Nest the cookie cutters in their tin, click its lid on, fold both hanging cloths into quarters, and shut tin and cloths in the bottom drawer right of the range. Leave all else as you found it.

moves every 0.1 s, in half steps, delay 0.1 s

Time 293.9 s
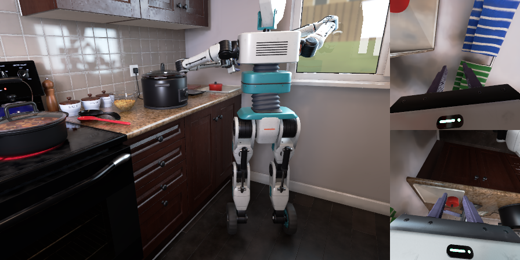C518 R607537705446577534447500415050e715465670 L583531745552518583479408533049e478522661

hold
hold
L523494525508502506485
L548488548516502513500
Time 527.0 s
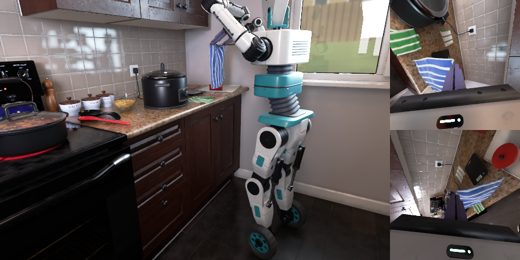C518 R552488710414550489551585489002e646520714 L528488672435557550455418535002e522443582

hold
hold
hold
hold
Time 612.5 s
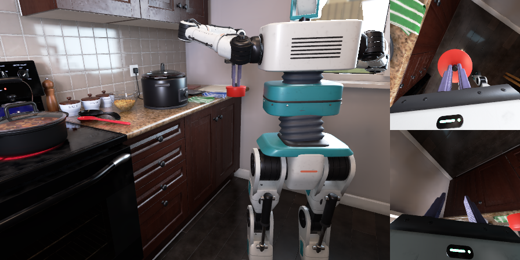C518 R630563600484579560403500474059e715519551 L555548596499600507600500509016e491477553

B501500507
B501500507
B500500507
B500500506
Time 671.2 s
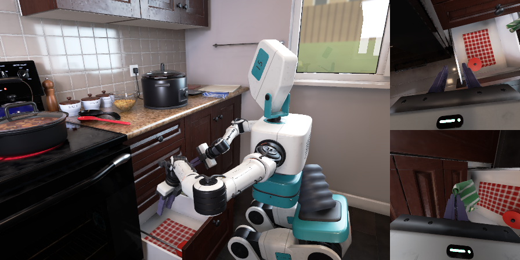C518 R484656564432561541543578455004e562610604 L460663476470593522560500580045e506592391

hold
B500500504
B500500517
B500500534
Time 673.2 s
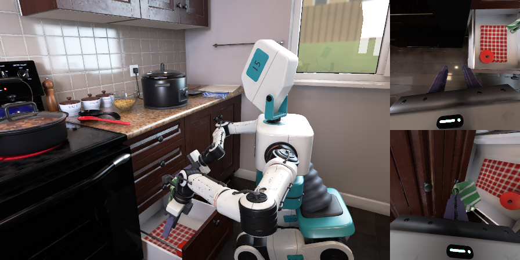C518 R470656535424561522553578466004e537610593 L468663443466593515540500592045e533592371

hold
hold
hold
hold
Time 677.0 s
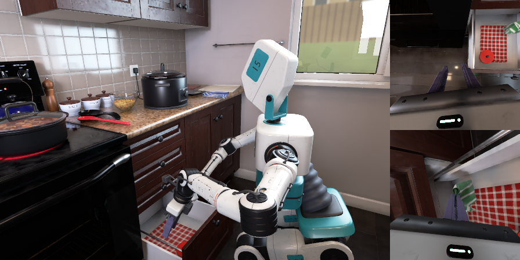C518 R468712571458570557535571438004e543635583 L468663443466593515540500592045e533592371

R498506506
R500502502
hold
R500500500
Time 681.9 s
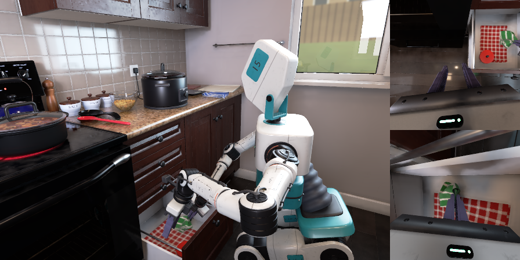C518 R484742564466584541567553447004e549643583 L468663443466593515540500592045e533592371

R508508496500498496500
R508508496500498496500
R508506494498496496500
R508506496498496496500
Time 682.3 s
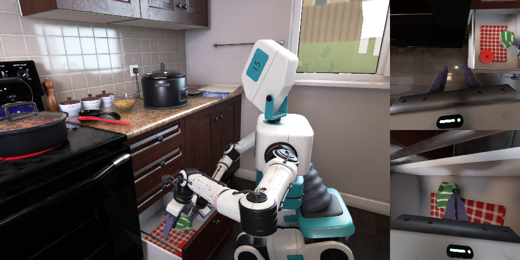C518 R486743563467586540569551449004e550644583 L468663443466593515540500592045e533592371

R506508496500496496500
R506508496500498496500
R508508496498498496500
R508508496498496496500
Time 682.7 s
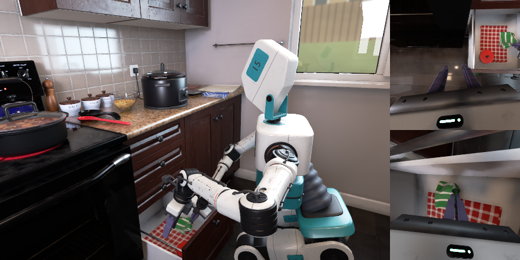C518 R488745563468586539571549450004e550644582 L468663443466593515540500592045e533592371

R508508496
R508508494500498496500
R508508494500498496500
R508508496500498496500
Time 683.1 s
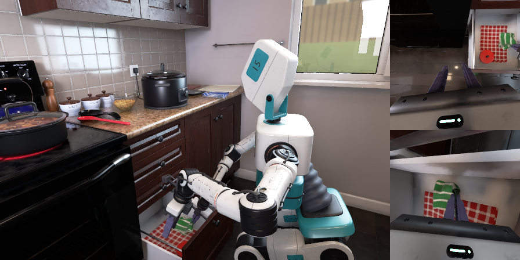C518 R490747561470588538574546451004e550645582 L468663443466593515540500592045e533592371

R508508496498498496500
R508508496498498496500
R508508496500498496500
R508508494500498496500
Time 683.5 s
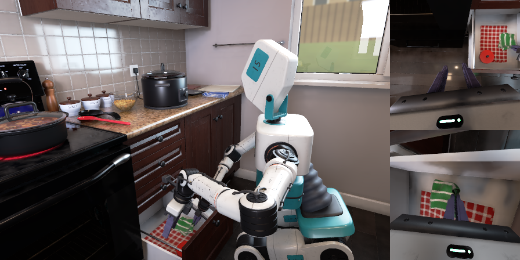C518 R491749561472589537576544452004e551646581 L468663443466593515540500592045e533592371

R508508494
R506508496498498498500
R506508496498498496500
hold
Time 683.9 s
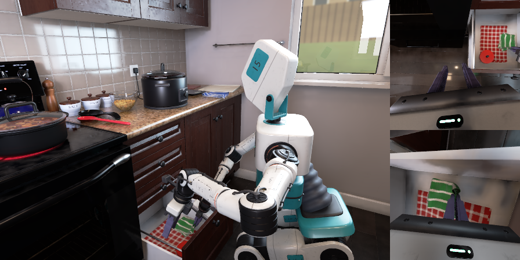C518 R493751560474589536577542453004e551646581 L468663443466593515540500592045e533592371

R502502498
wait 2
R500500500500500500540
R500500500500500500540
R500500500500498500540
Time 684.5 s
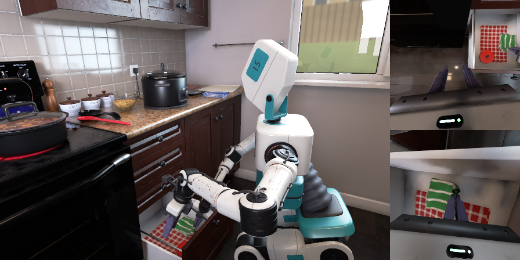C518 R493751559474589536577542452008e551646581 L468663443466593515540500592045e533592371

R500500500500498500540
R500498500500500500530
hold
R500500500
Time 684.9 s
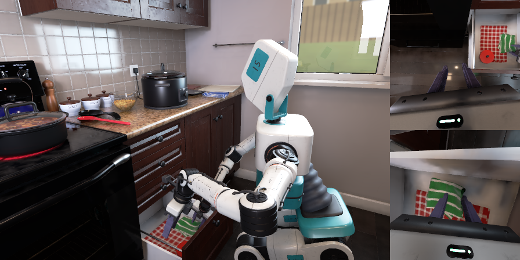C518 R493751559474590536578542453060e551646581 L468663443466593515540500592045e533592371

hold
hold
hold
R500496500
R500480500e492486512
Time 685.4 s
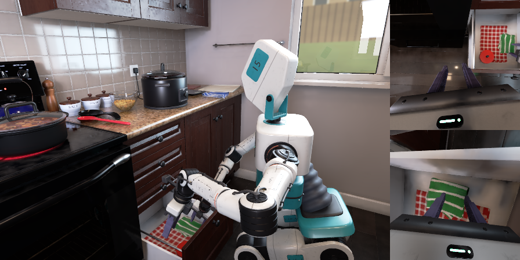C518 R493750559474590536578542453060e551646581 L468663443466593515540500592045e533592371

R498460500
R498436500498498498500
R498420500496496498500
R498408502496496500500
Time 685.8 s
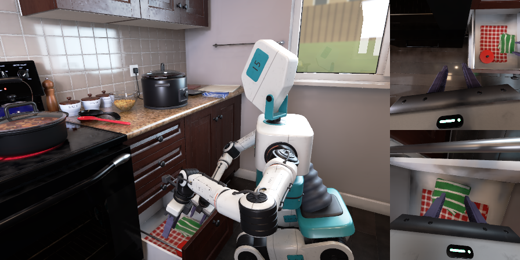C518 R493737559473590534579541454060e550640589 L468663443466593515540500592045e533592371

R500400502496496500500
R500398506498496500500e496448546
R500400510498496502476e498446544
R501400516498496504500e506448546
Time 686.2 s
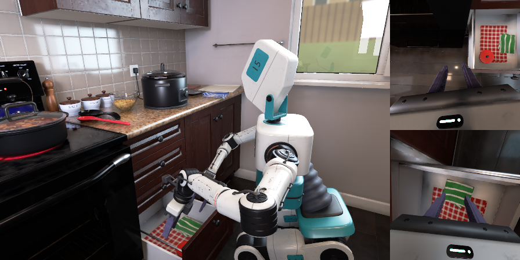C518 R493715560471591530580541455060e550629600 L468663443466593515540500592045e533592371

R501400520498496506500e514450549
R503400524498496508500e520450549
R503402528498496508500
R503404530498494508500
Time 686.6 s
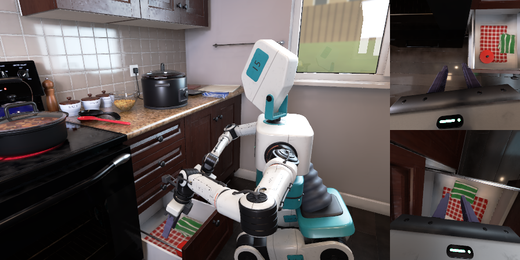C518 R494695564465590528579544457036e553620608 L468663443466593515540500592045e533592371

R505406532498494508500
R511412538498494508500
R516422547500494508500
R522434557500494508500
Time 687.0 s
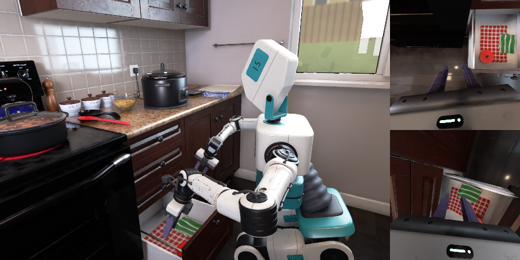C518 R496672574457587524578549460036e565608621 L468663443466593515540500592045e533592371

R528444565500494506500
R535456573502492504500
R539464582502492504500
R543470586502492504500
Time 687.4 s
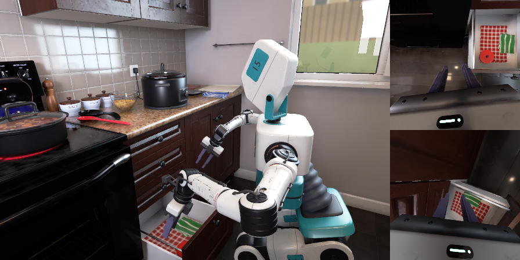C518 R504662590452585521578553465036e587601631 L468663443466593515540500592045e534592371

R545470586502492504500
R545470586502492502500
R543468586502492504500
R545466584504492506500
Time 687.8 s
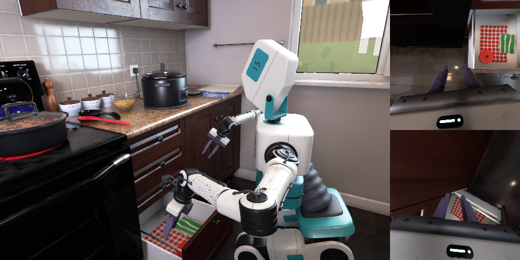C518 R514655609448583519578555471036e615596632 L468663443466593515540500592045e534592371

R547462582504494506500
R547456578504498508500e601490470
R547452574506500512500e596498462
R549448570506500512500e592498455
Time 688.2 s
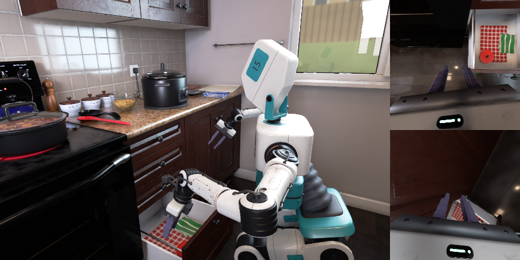C518 R523646625442579520575561475036e633593627 L468664443466593515540500592045e534592371

R551444568505502514500e584502451
R554440566505504514500e574506449
R554440566505504516500e564510450
R552440566505504516500e552512454
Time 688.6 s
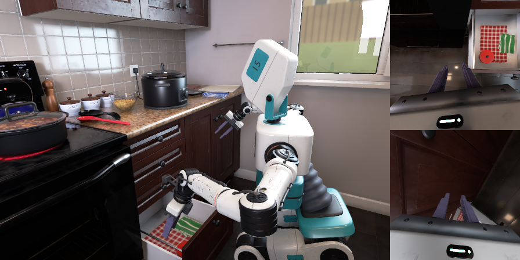C518 R535633640434572524567570476036e652594617 L468663443466593515540500592045e534592371

R552440566505504516500e544518458
R552438566507504514500
R552436564507504516500
R548432560507506516500
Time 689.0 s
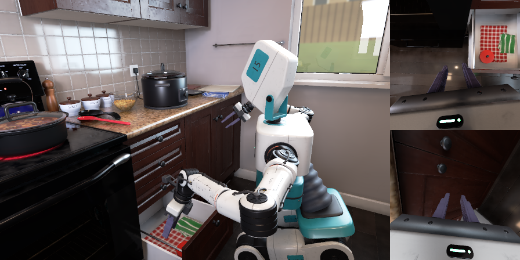C518 R548618656426560530556580478036e663599605 L468663443466593515540500592045e534592371

R542426556507508516500
R534418547507510518500
R528410541509512518500e500516498
R525404537509512518500e498510502
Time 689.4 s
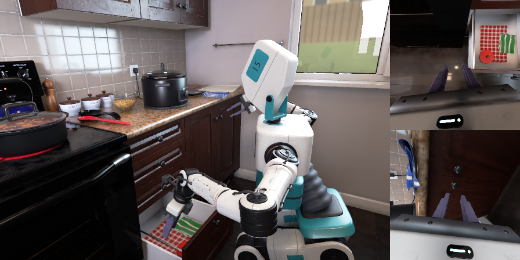C518 R557599667421548539543588480036e665602603 L468663443466593515540500592045e534592371

R521402533509512520500e496500504
R517408527509514518500e496494506
R513420523509512516500
R509440516508508512500
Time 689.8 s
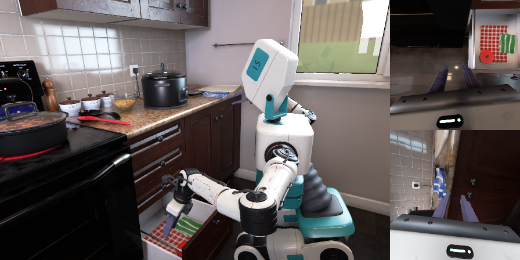C518 R560581672420535548531594482036e664601604 L468664443466593515540500592045e533591372

R508460512506506508500
R504480506
hold
hold
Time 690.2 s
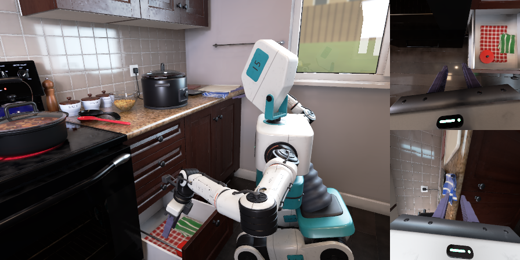C518 R562574675420530552525595484036e663600605 L468663443466593515540500592045e533592371

hold
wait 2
R496502504500500502500
R494504506500500504500
R492506506502500504500
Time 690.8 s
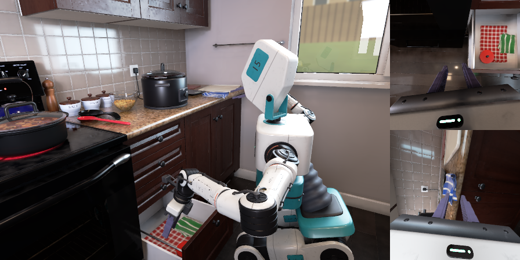C518 R561574675419529552524596484036e663601605 L468663443466593515540500592045e533592371

R492506504
R492506504502500502500
R492504506
R494506506500500502500
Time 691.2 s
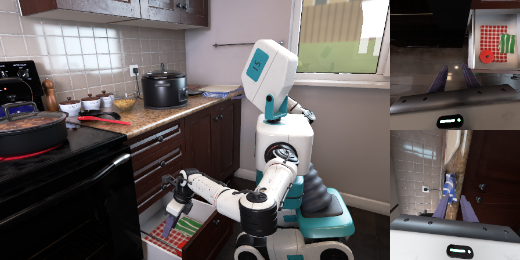C518 R560575676419526552522596486036e663602605 L468663443466593515540500592045e533592371

R492504506
R492504506
R490506506
R492504506
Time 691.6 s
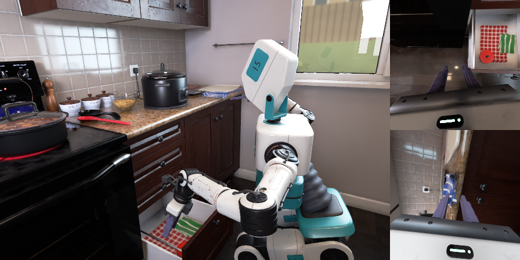C518 R558576677419526552521597486036e663601606 L468663443466593515540500592045e533592371

R492504506
R492504506
R492504506
R492502506
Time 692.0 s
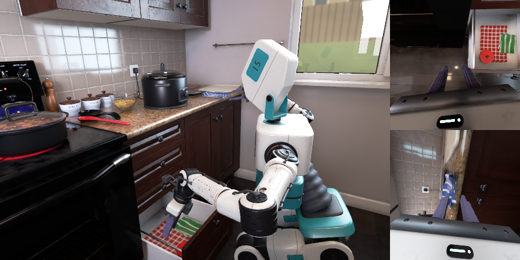C518 R556577679419526552521597486036e661601607 L468663443466593515540500592045e533592371

R490500506
R490500506
R492500506
R492500506
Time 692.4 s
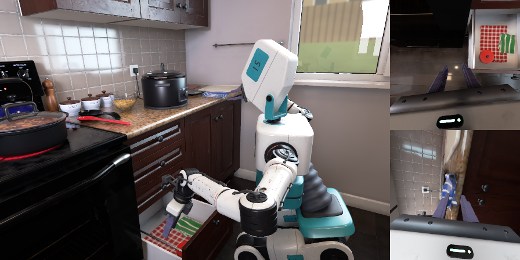C518 R554578680419526552522597485036e660600609 L468663443466593515540500592045e533592371

R490500506
R490500506
R492500506
R492500506
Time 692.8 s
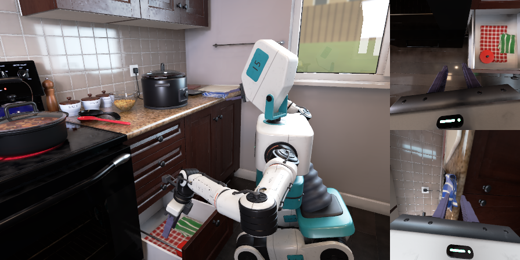C518 R552577681419526552522597486036e659599610 L468663443466593515540500592045e533592371

R490500506
R490500506
R492500506
R492498508
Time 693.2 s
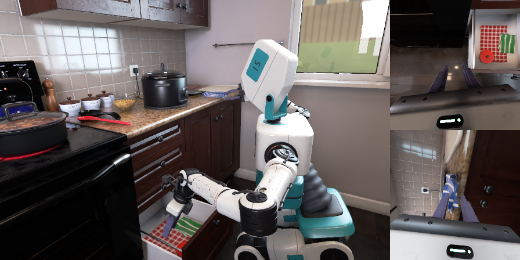C518 R549577683419526552521597486036e657599612 L468663443466593515540500592045e533592371

R492496506
R492494504
R494492504
R496490504
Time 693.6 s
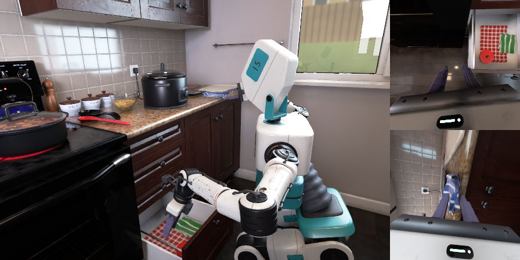C518 R548577684419526552522597485036e656598613 L468663443466593515540500592045e533592371

R498488502
R500488500
R500488500
R498488500
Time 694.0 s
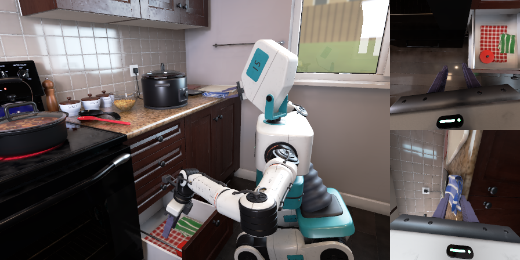C518 R547574684419526552522597485036e655597614 L468663443466593515540500592045e533592371

R498490502
R498492502
R498492502
R498492502
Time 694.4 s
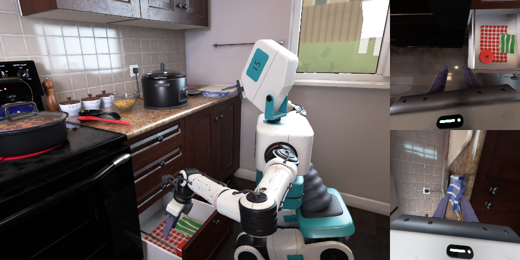C518 R547572685419526552522597486036e653597615 L468663443466593515540500592045e533592371

R496494502
R494496504
R492500506
R492502506
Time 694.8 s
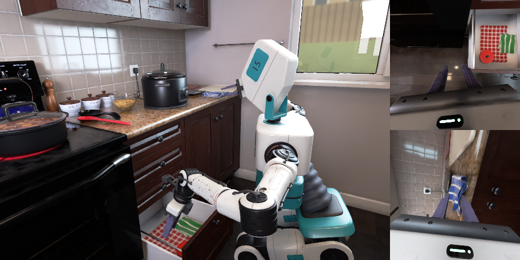C518 R546571685419526552522597486036e652596616 L468663443466593515540500592045e533592371

R494500504
hold
hold
hold
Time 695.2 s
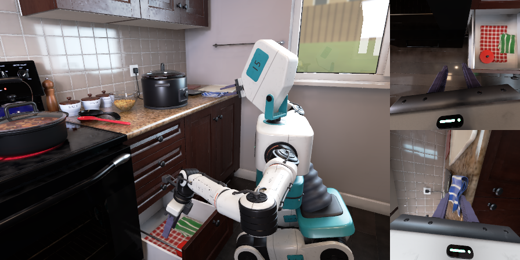C518 R545571686419526552522597486036e651596617 L468663443466593515540500592045e533592371

R498500502500500500464
R496500504
R494500504
R494500502
hold
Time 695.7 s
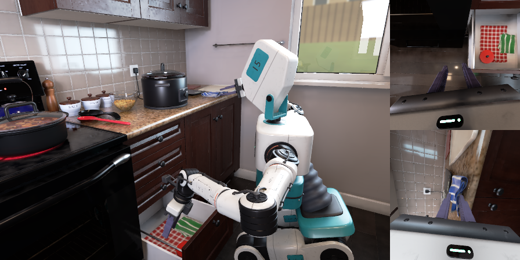C518 R543571687419526552522597486005e650595618 L468663443466593515540500592045e533592371

hold
hold
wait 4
R506496498
R510490494
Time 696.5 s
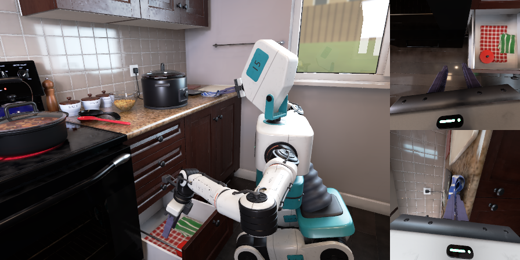C518 R544570686419526552521597486004e651596617 L468663443466593515540500592045e533592371

R514482489500500498500e500506500
R519478485
R523474483
R525472483498500498500
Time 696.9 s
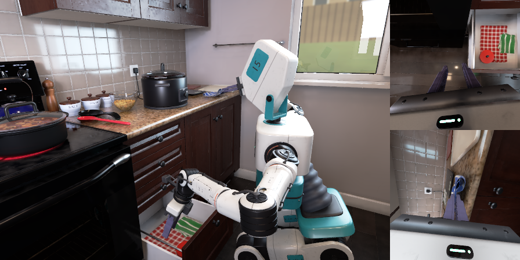C518 R548566683419526552522596486004e651596617 L468663443466593515540500592045e533592371

R523472483
R521474483498500498500
R523474483
R523472483500500498500
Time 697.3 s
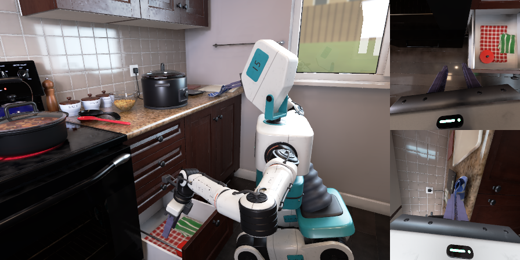C518 R553559679419528552523596485004e651595617 L468663443466593515540500592045e533592371

R523472485498500496500
R521472483
R519474485
R517480487500500498500
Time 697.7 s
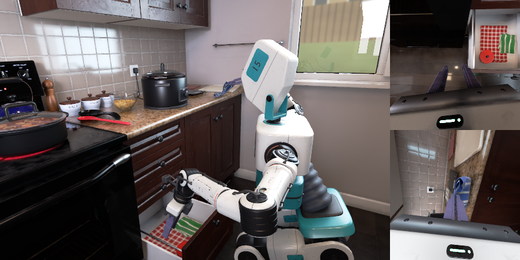C518 R558553676420530552525595484004e650594618 L468663443466593515540500592045e533592371

R512484490
R508488494
R504496496
hold
